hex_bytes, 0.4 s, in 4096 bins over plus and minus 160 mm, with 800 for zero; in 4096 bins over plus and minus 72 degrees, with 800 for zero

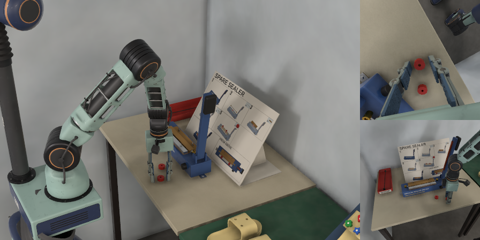R -72 1156 1614, 1 100 0, -99 1 -14, 45. Camera 1979, 0 50 87, 100 0 0

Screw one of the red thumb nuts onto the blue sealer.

7FE7FF805800800800F64
